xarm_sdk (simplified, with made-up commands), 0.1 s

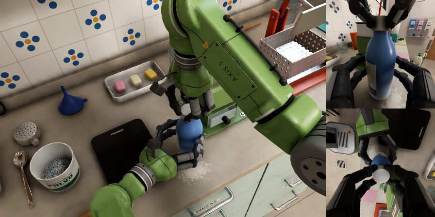R 647 -39 203, 0 0 -100, 98 18 0, 12, tips 18 -14 146, 18 15 145, -18 18 146, -18 -15 145. L 645 -35 110, 35 -93 -10, -94 -35 1, 58, tips 18 37 146, 18 -37 147, -18 -37 147, -18 37 146. Camera 292 177 694, 60 -26 -75, -46 -88 -7
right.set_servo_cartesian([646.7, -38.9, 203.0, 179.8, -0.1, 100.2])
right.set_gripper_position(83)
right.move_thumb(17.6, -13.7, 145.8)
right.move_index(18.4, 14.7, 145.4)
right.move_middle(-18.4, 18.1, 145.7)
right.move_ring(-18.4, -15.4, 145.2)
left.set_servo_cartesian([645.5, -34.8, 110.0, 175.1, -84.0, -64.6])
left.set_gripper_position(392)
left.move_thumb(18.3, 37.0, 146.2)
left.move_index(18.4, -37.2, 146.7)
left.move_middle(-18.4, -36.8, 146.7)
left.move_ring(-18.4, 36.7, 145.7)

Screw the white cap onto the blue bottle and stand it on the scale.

right.set_servo_cartesian([646.9, -39.4, 204.0, 179.9, -0.1, 99.5])
right.set_gripper_position(0)
right.move_thumb(17.6, -10.6, 144.8)
right.move_index(18.4, 10.7, 144.4)
right.move_middle(-18.4, 13.1, 144.7)
right.move_ring(-18.4, -11.4, 144.2)
left.set_servo_cartesian([645.7, -34.8, 110.0, 176.0, -83.9, -64.8])
left.set_gripper_position(291)
left.move_thumb(18.3, 18.3, 142.9)
left.move_index(18.4, -5.4, 137.7)
left.move_middle(-18.4, -5.5, 137.6)
left.move_ring(-18.4, 6.9, 138.2)
